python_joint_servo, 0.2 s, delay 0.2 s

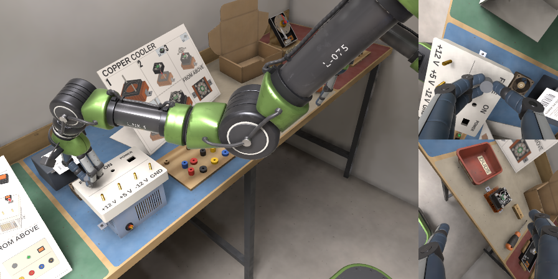R joints -14 -3 116 20 -112 31, 491 -79 172, 57 14 -81, 80 -30 51, 126, tips 0 -75 146, 12 74 147, -12 74 147. L joints 41 31 67 8 -61 167, 560 626 139, -4 -2 -100, 86 50 -5, 11, tips 0 14 145, 12 -14 146, -12 -14 145. Torso joints 781. Base. Camera -107 679 703, 66 -41 -63, -57 -82 -7
right.servo_j([-0.251, -0.047, 2.032, 0.348, -1.962, 0.546])
right.gripper.move(0.126)
right.move_thumb(0.000, -0.075, 0.146)
right.move_index(0.012, 0.074, 0.147)
right.move_middle(-0.012, 0.074, 0.147)
left.servo_j([0.719, 0.533, 1.171, 0.134, -1.066, 2.920])
left.gripper.move(0.011)
left.move_thumb(0.000, 0.014, 0.145)
left.move_index(0.012, -0.014, 0.146)
left.move_middle(-0.012, -0.014, 0.145)
torso.move(0.781)
base.move(0.000, 0.000, 0.000)

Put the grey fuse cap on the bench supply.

left.servo_j([0.748, 0.537, 1.159, 0.342, -1.126, 2.563])
left.gripper.move(0.000)
left.move_thumb(0.000, 0.007, 0.142)
left.move_index(0.012, -0.007, 0.143)
left.move_middle(-0.012, -0.008, 0.143)
